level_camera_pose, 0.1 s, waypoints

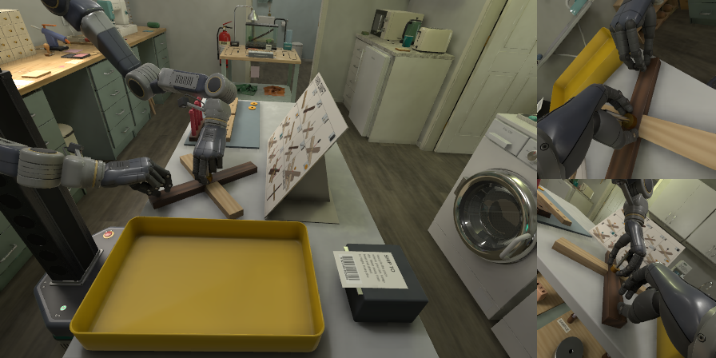R -248 433 530, 45 86 22, 78 -50 38, 11, tips 15 34 124, 24 60 126, 6 60 125, -10 40 66, -21 39 60. L -147 437 611, 0 100 0, 17 0 99, 33, tips 16 -23 125, 24 -69 125, 6 -71 126, -10 -41 59, -22 -41 52. Base. Camera 1276, 4 58 81, 100 -6 0
R438608383545586522578450538011t500500500i500500500m500500500r500500500l500500500 L463609403500600500517500599033t500500500i500500500m500500500r500500500l500500500 B500500500

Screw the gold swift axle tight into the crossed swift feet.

R438609383545587522578450538022t501490502i499500499 L463609403500600500491500600034t499501500i500499500m500499500r500500503l501502505
